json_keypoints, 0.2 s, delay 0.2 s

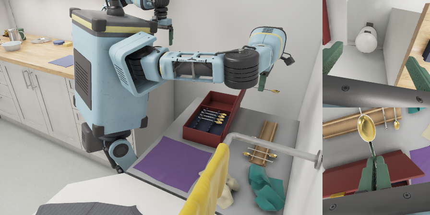R 450 -428 304, 1 -1 -100, -89 -45 -1, 4. L 331 153 387, 0 0 -100, -41 91 0, 110. Base. Camera -370 -987 750, 45 74 -50, 85 -53 -2
{"right": {"points": [448.9, -427.6, 423.5, 460.7, -422.8, 303.6, 439.5, -433.6, 303.5]}, "left": {"points": [331.2, 153.1, 506.7, 304.6, 212.2, 386.6, 358.0, 93.7, 386.7]}, "base": [0.0, 0.0, 0.000]}

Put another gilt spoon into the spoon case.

{"right": {"points": [412.4, -351.0, 443.2, 423.3, -345.4, 323.2, 402.3, -356.5, 323.2]}, "left": {"points": [331.0, 153.1, 506.8, 304.5, 212.3, 386.7, 357.8, 93.7, 386.9]}}
